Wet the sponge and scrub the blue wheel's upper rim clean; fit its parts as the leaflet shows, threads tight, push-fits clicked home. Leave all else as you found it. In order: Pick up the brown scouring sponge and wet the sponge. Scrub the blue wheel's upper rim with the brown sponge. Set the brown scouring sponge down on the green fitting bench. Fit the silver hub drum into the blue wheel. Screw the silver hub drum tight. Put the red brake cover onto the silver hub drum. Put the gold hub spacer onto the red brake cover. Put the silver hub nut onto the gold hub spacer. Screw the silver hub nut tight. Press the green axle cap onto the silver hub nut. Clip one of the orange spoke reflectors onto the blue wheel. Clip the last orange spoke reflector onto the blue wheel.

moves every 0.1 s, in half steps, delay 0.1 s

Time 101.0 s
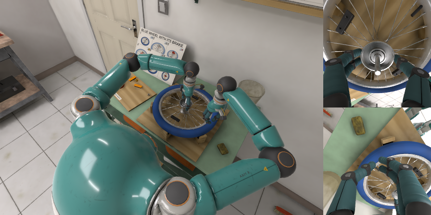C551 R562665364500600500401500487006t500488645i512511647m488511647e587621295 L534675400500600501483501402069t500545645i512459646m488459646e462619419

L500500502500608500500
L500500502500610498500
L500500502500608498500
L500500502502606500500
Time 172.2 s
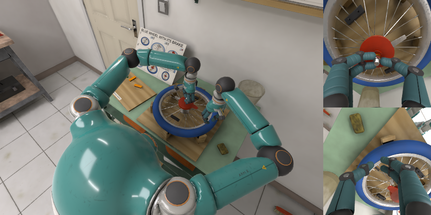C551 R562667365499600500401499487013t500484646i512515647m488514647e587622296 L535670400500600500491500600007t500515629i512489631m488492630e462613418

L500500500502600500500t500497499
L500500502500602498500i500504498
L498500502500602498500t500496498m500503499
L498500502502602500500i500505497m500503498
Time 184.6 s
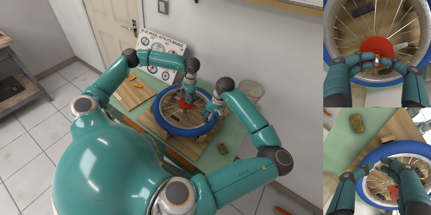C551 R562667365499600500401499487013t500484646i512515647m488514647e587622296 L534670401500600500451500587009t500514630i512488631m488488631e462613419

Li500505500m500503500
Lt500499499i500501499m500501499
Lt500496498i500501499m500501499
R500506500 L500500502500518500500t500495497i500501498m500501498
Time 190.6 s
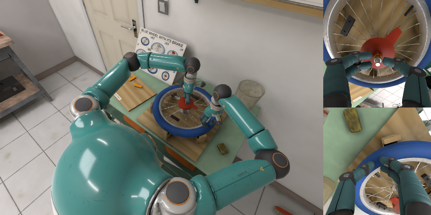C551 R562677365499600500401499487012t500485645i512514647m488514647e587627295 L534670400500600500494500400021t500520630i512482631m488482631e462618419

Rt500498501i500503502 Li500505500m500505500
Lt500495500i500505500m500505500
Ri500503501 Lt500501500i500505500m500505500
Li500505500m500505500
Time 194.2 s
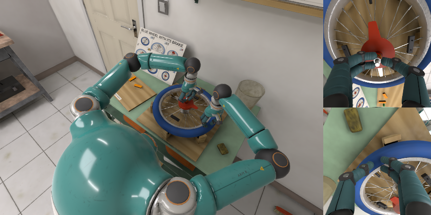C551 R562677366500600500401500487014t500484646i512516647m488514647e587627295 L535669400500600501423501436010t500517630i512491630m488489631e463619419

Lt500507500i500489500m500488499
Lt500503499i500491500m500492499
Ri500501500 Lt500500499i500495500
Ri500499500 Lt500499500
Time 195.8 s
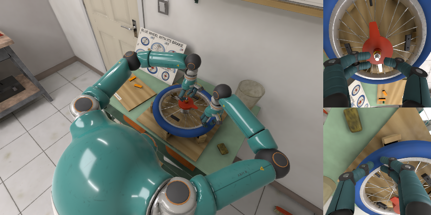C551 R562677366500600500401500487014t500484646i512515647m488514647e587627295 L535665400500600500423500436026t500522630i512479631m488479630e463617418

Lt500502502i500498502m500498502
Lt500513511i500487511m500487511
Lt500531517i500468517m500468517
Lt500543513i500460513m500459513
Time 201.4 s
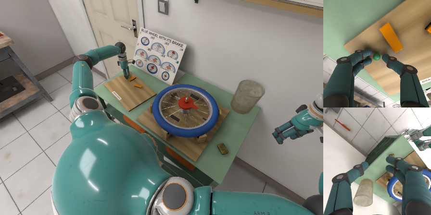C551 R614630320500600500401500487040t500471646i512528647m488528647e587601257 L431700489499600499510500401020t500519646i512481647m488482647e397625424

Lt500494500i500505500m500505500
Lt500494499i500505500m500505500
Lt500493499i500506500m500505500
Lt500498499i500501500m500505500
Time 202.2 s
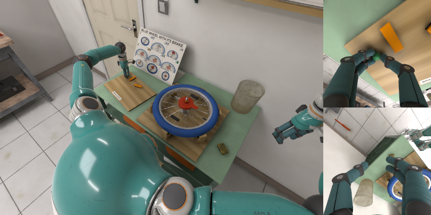C551 R614630320500600500401500487040t500471646i512528647m488528647e587601257 L431700489499600500510500401009t500514646i512487647m488489647e397625424

Lt500485494i500512496m500509496
Li500512495
hold
hold
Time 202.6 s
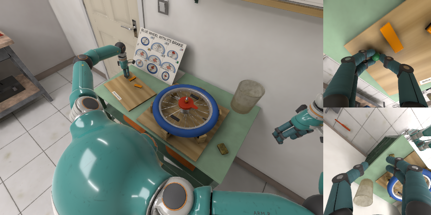C551 R614630320500600500401500487040t500471646i512528647m488528647e587601257 L431700489499600500510500401007t500512645i512488647m488490646e397625424

L500478500
L504452496
L527434477
L551430454
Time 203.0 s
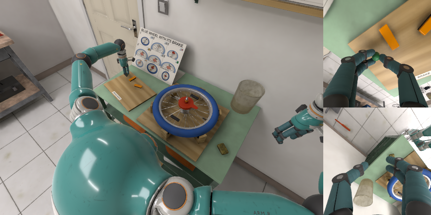C551 R614630320500600500401500487040t500471646i512528647m488528647e587601257 L433691487500600500510500401007t500512645i512488647m488490646e395621424

L572440436
L584458425
L591468419
L592468421
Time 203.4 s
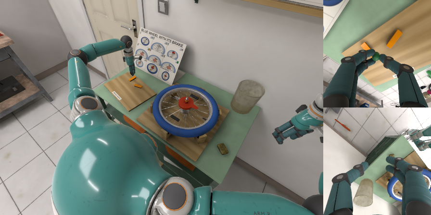C551 R614630320500600500401500487040t500471646i512528647m488528647e587601257 L451680471499600501510501401007t500512645i512488647m488490646e394616423

L592468421e530490509
L593468419
L591468419
L590470421
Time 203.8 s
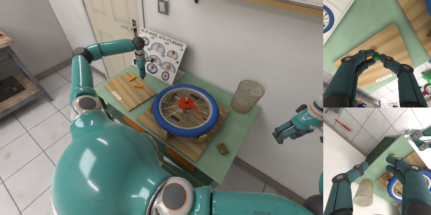C551 R614630320500600500401500487040t500471646i512528647m488528647e587601257 L469674456500600501510501401007t500512645i512488647m488490646e400615424

L590468421
L592468421
L592468421498500500500e582492509
L591468419e586486503
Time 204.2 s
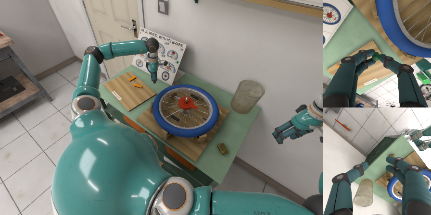C551 R614630320500600500401500487040t500471646i512528647m488528647e587601257 L493666436500600500510500401007t500512645i512488647m488490646e419615428

L590468421
L590466421
L591470419
L592468421
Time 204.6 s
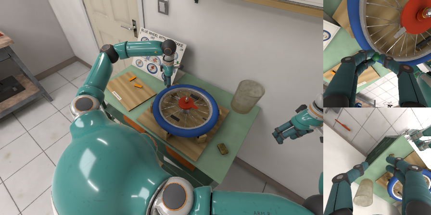C551 R614630320500600500401500487040t500471646i512528647m488528647e587601257 L513659418499600500510500401007t500512645i512488647m488490646e440612426

L590470423
L584474425
L566480440
L543488461
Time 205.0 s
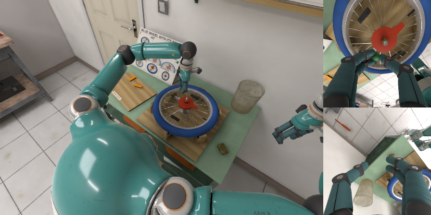C551 R614630320500600500401500487040t500471646i512528647m488528647e587601257 L531653402499600500510500401007t500512645i512488647m488490646e460609419

L523494483
hold
hold
hold
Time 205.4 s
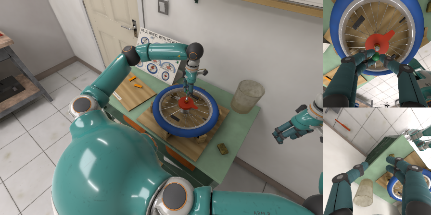C551 R614630320500600500401500487040t500471646i512528647m488528647e587601257 L534652400500600500511500401007t500512645i512488647m488490646e463609417

hold
hold
hold
L500502500
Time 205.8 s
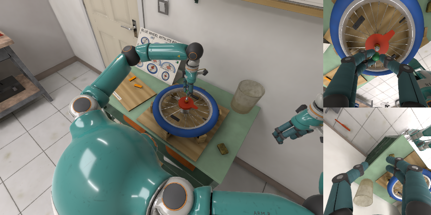C551 R614630320500600500401500487040t500471646i512528647m488528647e587601257 L534652400500600500510500401007t500512645i512488647m488490646e463609417

L500506498
L500510498
L500512498
L502512498
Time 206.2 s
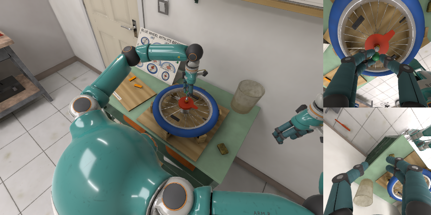C551 R614630320500600500401500487040t500471646i512528647m488528647e587601257 L534654400500600500510500401007t500512645i512488647m488490646e463610417

L502512500
L500510500
L500510500
L500510500
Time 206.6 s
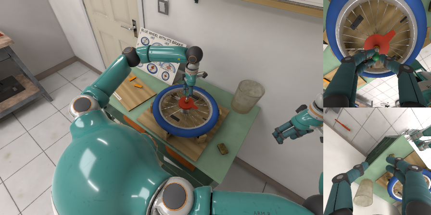C551 R614630320500600500401500487040t500471646i512528647m488528647e587601257 L534656400500600500510500401007t500512645i512488647m488490646e463611417

L500512500
L500510500
L500510500
L500512500
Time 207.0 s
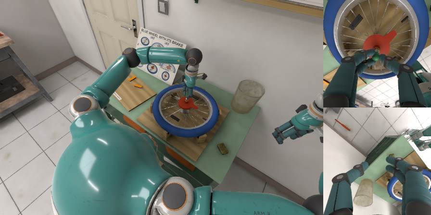C551 R614630320500600500401500487040t500471646i512528647m488528647e587601257 L534659400500600500510500401007t500512645i512488647m488490646e463612418

L500512500
L500510500
L500510500
L500512500
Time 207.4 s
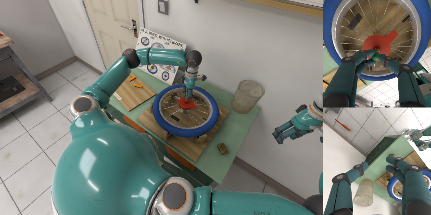C551 R614630320500600500401500487040t500471646i512528647m488528647e587601257 L534661400500600500510500401007t500512645i512488647m488490646e463613418

L500512500e498498502
L500508500
L500500500
hold
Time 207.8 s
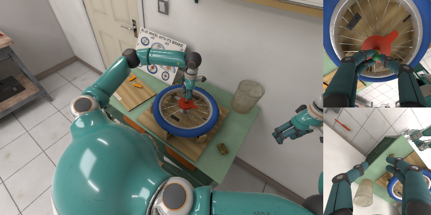C551 R614630320500600500401500487040t500471646i512528647m488528647e587601257 L534662400500600500510500401006t500512645i512488647m488490646e462613418

hold
hold
hold
hold
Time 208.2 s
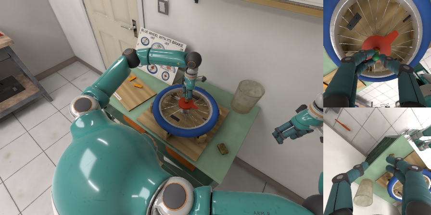C551 R614630320500600500401500487040t500471646i512528647m488528647e587601257 L534662400500600500510500401006t500512645i512488647m488490646e462613418

L500502502
L500504502t500480490i500518492m500515493
Lt500470482i500526487m500523488
Lt500469481i500526486
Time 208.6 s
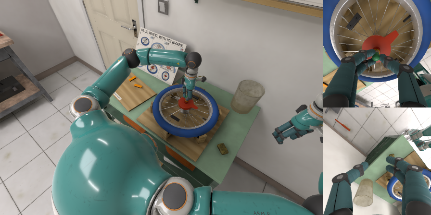C551 R614630320500600500401500487040t500471646i512528647m488528647e587601257 L534663400500600500510500401005t500512645i512488646m488491645e462613418

Li500526486
Li500527486
hold
L500508500
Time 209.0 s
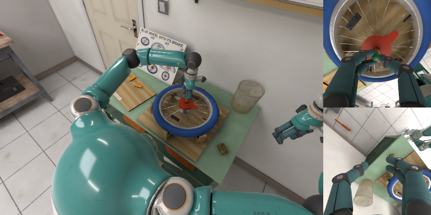C551 R614630320500600500401500487040t500471646i512528647m488528647e587601257 L534663400500600500510500401004t500511645i512488646m488493645e462613418

L500514500
hold
L500512502
Lm500519490
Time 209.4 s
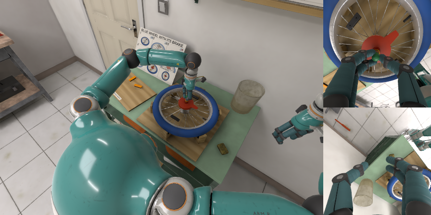C551 R614630320500600500401500487040t500471646i512528647m488528647e587601257 L534663400500600501510501401003t500511645i512488646m488493644e462613418

hold
hold
L500516502
L500520502
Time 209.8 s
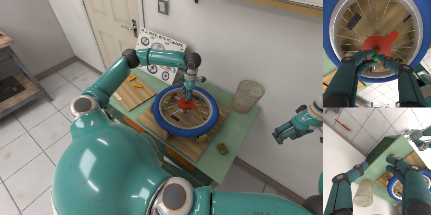C551 R614630320500600500401500487040t500471646i512528647m488528647e587601257 L534663400500600501510500401003t500511644i512488646m488493644e462613418

hold
Lt500470481i500526487m500520490
hold
hold
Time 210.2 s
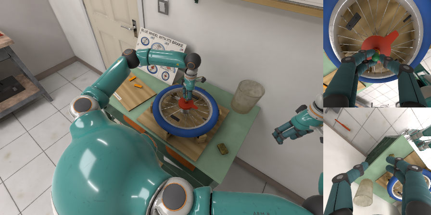C551 R614630320500600500401500487040t500471646i512528647m488528647e587601257 L534663399501600501510500401003t500511644i512488646m488494644e462614418

L500512502
L500506502
L500500502
L500496502
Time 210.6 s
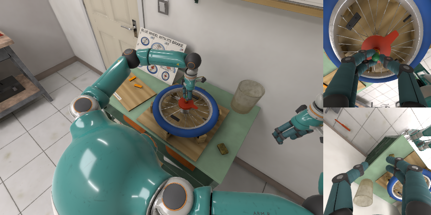C551 R614630320500600500401500487040t500471646i512528647m488528647e587601257 L534663399500600500510500401003t500511644i512488646m488493645e462613418

hold
hold
hold
hold
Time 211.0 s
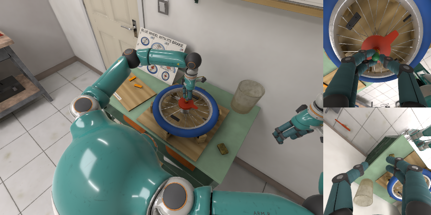C551 R614630320500600500401500487040t500471646i512528647m488528647e587601257 L534663399500600500510500401003t500511644i512488647m488493645e462613418

L500500500
hold
hold
hold
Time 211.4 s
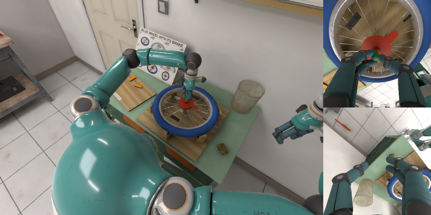C551 R614630320500600500401500487040t500471646i512528647m488528647e587601257 L534663399500600500510500401003t500511644i512488647m488493645e462613418

Lt500474486i500523489m500518491
L500498502t500489495i500510496m500508497
L500496502t500501500i500499500m500499500
Lt500501500i500498500m500498500
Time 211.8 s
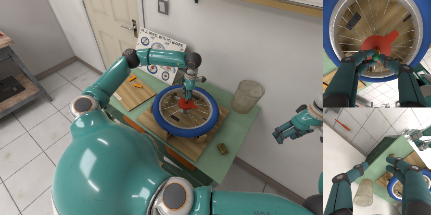C551 R614630320500600500401500487040t500471646i512528647m488528647e587601257 L534663400500600500510500401007t500513645i512487647m488492646e462613418

Lt500501499i500497500m500498499
Lt500502499i500496500m500498499
Lt500508499i500491499m500489500
Lt500510500i500492500m500487501
